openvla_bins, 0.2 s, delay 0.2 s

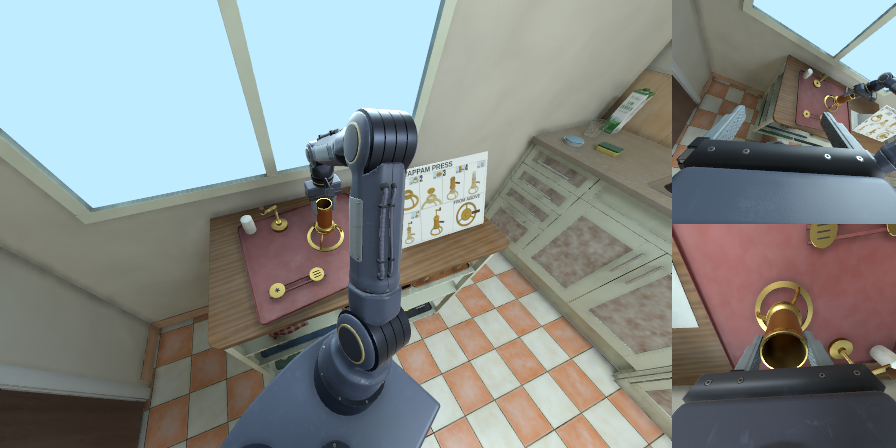R -42 -54 797, 0 66 76, -92 29 -25, 57. L -438 176 155, -11 -13 99, 82 -56 2, 110. Base. Head -47 49. Camera 733, 0 -66 -75

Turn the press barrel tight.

128 128 127 127 176 183 99 128 128 128 128 128 128 255 128 128 128 128 128
